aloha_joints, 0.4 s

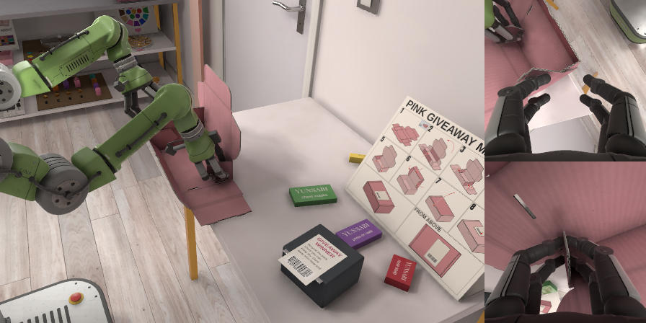R joints -19 2 28 80 135 107 101, 575 -79 763, 40 -6 -91, 44 89 14, 0, tips 18 -8 143, 18 6 145, -18 7 147, -18 -7 145. L joints 9 -37 82 65 66 -119 -5, 482 154 839, 27 -39 -88, -68 57 -46, 49, tips 18 35 146, 18 -30 146, -18 -33 146, -18 33 146. Torso joints 632. Base. Camera 203 -890 1434, 39 72 -58, 88 -47 2
[0.161, -0.648, 1.431, 1.129, 1.146, -2.069, -0.087, 0.39, 0.018, 0.035, 0.146, 0.018, -0.030, 0.146, -0.018, -0.033, 0.146, -0.018, 0.033, 0.146, -0.323, 0.029, 0.484, 1.402, 2.365, 1.865, 1.755, 0.00, 0.018, -0.008, 0.143, 0.018, 0.006, 0.145, -0.018, 0.007, 0.147, -0.018, -0.007, 0.145, 0.632, 0.000, 0.000, 0.000]

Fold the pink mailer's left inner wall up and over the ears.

[0.145, -0.715, 1.413, 1.211, 1.108, -1.977, -0.075, 0.42, 0.018, 0.034, 0.147, 0.018, -0.035, 0.147, -0.018, -0.033, 0.146, -0.018, 0.033, 0.147, -0.324, 0.038, 0.444, 1.377, 2.394, 1.805, 1.795, 0.00, 0.019, -0.003, 0.142, 0.018, -0.004, 0.140, -0.018, -0.007, 0.140, -0.018, 0.006, 0.140, 0.631, 0.000, 0.000, 0.000]
